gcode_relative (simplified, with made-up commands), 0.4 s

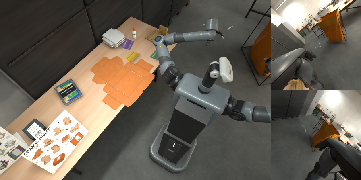R 522 -308 1200, 0 0 -100, 100 0 0, 96, tips 17 -13 122, 29 106 123, 6 107 125, -18 107 121. L 542 117 1252, 0 0 -100, -100 0 0, 96, tips 17 13 122, 29 -106 123, 6 -107 125, -18 -107 121. Base. Camera -598 18 2237, 42 30 -86, 53 -85 -4

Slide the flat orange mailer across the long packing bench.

M100 (base) 0.0 0.0 13.6
